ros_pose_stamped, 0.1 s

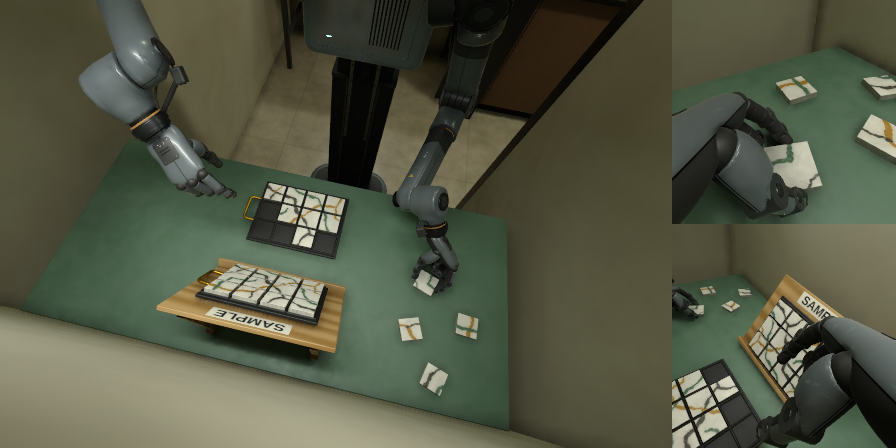R 502 -207 278, -27 32 -91, 83 56 -4, 42, tips 17 6 124, 27 86 125, 6 44 75, -13 40 66. L 522 298 16, 55 -21 -81, -25 -97 8, 30, tips 16 -13 123, 26 -75 125, 6 -44 67, -13 -41 59. Base. Camera 797 70 825, -42 -5 -91, -23 97 5
right_pose: {position: {x: 0.5024, y: -0.2075, z: 0.2781}, orientation: {x: -0.461, y: -0.861, z: -0.081, w: 0.199}}
right_gripper: {position: 0.0423}
right_thumb: {thumb_x: 0.0165, thumb_y: 0.0064, thumb_z: 0.1237}
right_index: {index_x: 0.0271, index_y: 0.0862, index_z: 0.1252}
right_middle: {middle_x: 0.0056, middle_y: 0.0441, middle_z: 0.0749}
right_ring: {ring_x: -0.0131, ring_y: 0.0404, ring_z: 0.0662}
left_pose: {position: {x: 0.5215, y: 0.2983, z: 0.0159}, orientation: {x: 0.945, y: -0.107, z: 0.299, w: 0.075}}
left_gripper: {position: 0.0300}
left_thumb: {thumb_x: 0.0158, thumb_y: -0.0132, thumb_z: 0.1235}
left_index: {index_x: 0.0261, index_y: -0.0754, index_z: 0.1246}
left_middle: {middle_x: 0.0056, middle_y: -0.0440, middle_z: 0.0675}
left_ring: {ring_x: -0.0133, ring_y: -0.0406, ring_z: 0.0595}
base: {forward: 0.0000, left: 0.0000, turn_left: 0.000}

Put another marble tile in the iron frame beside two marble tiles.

right_pose: {position: {x: 0.5023, y: -0.2074, z: 0.2784}, orientation: {x: -0.460, y: -0.861, z: -0.080, w: 0.200}}
right_gripper: {position: 0.0421}
right_thumb: {thumb_x: 0.0166, thumb_y: 0.0065, thumb_z: 0.1237}
right_index: {index_x: 0.0271, index_y: 0.0864, index_z: 0.1251}
right_middle: {middle_x: 0.0056, middle_y: 0.0441, middle_z: 0.0750}
right_ring: {ring_x: -0.0132, ring_y: 0.0404, ring_z: 0.0663}
left_pose: {position: {x: 0.5181, y: 0.2904, z: 0.0358}, orientation: {x: 0.944, y: -0.115, z: 0.299, w: 0.078}}
left_gripper: {position: 0.0150}
left_thumb: {thumb_x: 0.0184, thumb_y: -0.0305, thumb_z: 0.1215}
left_index: {index_x: 0.0252, index_y: -0.0607, index_z: 0.1217}
left_middle: {middle_x: 0.0056, middle_y: -0.0440, middle_z: 0.0653}
left_ring: {ring_x: -0.0133, ring_y: -0.0416, ring_z: 0.0573}
